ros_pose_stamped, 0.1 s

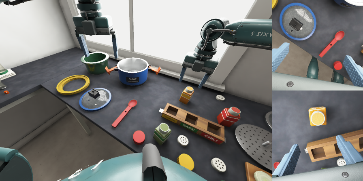R 507 -192 160, 0 0 -100, -46 -89 0, 74. L 484 193 280, 0 0 -100, 0 -100 0, 110. Base. Camera 112 10 441, 73 9 -67, 12 -99 0
right_pose: {position: {x: 0.5072, y: -0.1922, z: 0.1595}, orientation: {x: -0.971, y: 0.239, z: 0.002, w: 0.002}}
right_gripper: {position: 0.0740}
left_pose: {position: {x: 0.4838, y: 0.1933, z: 0.2797}, orientation: {x: 1.000, y: 0.000, z: 0.000, w: 0.000}}
left_gripper: {position: 0.1100}
base: {forward: 0.0000, left: 0.0000, turn_left: 0.000}

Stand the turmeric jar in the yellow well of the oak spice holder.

right_pose: {position: {x: 0.5279, y: -0.2095, z: 0.1291}, orientation: {x: -0.958, y: 0.286, z: 0.003, w: 0.002}}
base: {forward: -0.0001, left: 0.0000, turn_left: 0.000}
